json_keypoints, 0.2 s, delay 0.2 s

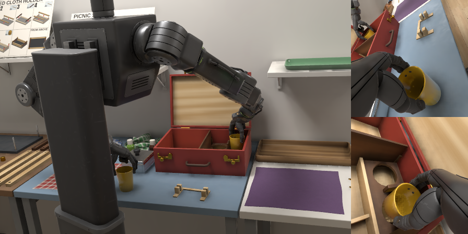R 608 -99 885, 0 0 -100, 48 88 0, 55, tips 14 8 104, 20 76 105, 5 76 105, -9 36 47, -18 35 43. L 156 122 873, 0 0 -100, -75 66 0, 56, tips 13 -7 104, 20 -76 105, 5 -75 105, -9 -36 47, -18 -35 42. Base. Camera -725 -876 1468, 74 61 -29, 61 -78 -8
{"right": {"points": [608.4, -98.9, 1005.1, 589.8, -132.2, 885.2, 625.8, -66.1, 885.0], "thumb": [13.6, 7.8, 104.4], "index": [19.7, 75.7, 105.4], "middle": [5.4, 75.7, 105.3], "ring": [-8.7, 35.7, 47.2], "little": [-18.3, 34.9, 43.0]}, "left": {"points": [156.1, 121.9, 993.3, 128.0, 146.7, 873.2, 184.5, 96.4, 873.4], "thumb": [12.6, -7.4, 104.2], "index": [20.1, -75.7, 105.2], "middle": [5.1, -75.5, 105.1], "ring": [-8.7, -35.5, 46.9], "little": [-18.2, -35.1, 42.5]}, "base": [0.0, 0.0, 0.000]}

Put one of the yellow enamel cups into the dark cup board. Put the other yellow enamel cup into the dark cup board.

{"right": {"points": [608.1, -98.9, 998.7, 593.1, -125.7, 878.8, 622.0, -72.7, 878.6], "thumb": [13.6, 23.8, 102.4], "index": [18.9, 68.2, 105.9], "middle": [5.4, 67.9, 104.4], "ring": [-9.0, 35.1, 47.0], "little": [-18.0, 34.9, 42.9]}, "left": {"points": [156.0, 121.8, 993.5, 133.5, 141.8, 873.4, 178.9, 101.4, 873.6], "thumb": [13.5, -22.8, 102.6], "index": [19.3, -67.9, 105.4], "middle": [5.2, -68.1, 103.9], "ring": [-8.9, -35.7, 46.7], "little": [-17.9, -35.2, 42.4]}, "base": [0.0, -0.3, -0.001]}
